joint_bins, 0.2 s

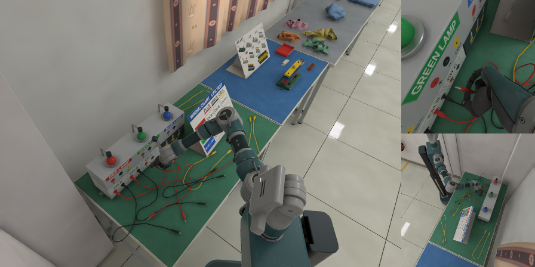R joints 92 78 -123 98 -123 53 -8, 511 -463 82, 65 20 -73, -38 -75 -54, 0, tips 19 35 106, 21 56 108, 7 45 63, -10 43 56, -22 41 51. Torso joints 748. Base. Camera 271 285 1249, 0 -65 -76, -100 -6 5

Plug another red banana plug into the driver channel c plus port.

114 115 127 106 143 111 122 0 128 128 128 128 128 128 128 128 128 128 128 128 128 128 128 128 128 128 128
